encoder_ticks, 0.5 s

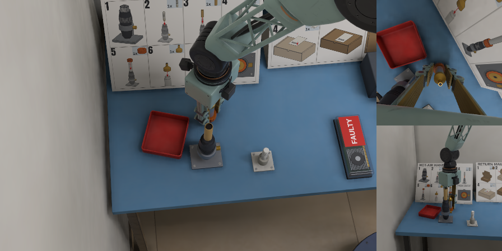R joints 38 52 100 -3 28 -172, 660 -498 28, -1 -2 -100, -68 -73 2, 38. Torso joints 148. Camera 792 142 1362, -5 -41 -91, -99 10 1
2477,2641,3183,2015,2366,89,38,148

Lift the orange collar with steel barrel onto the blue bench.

2477,2642,3183,2015,2365,83,59,148
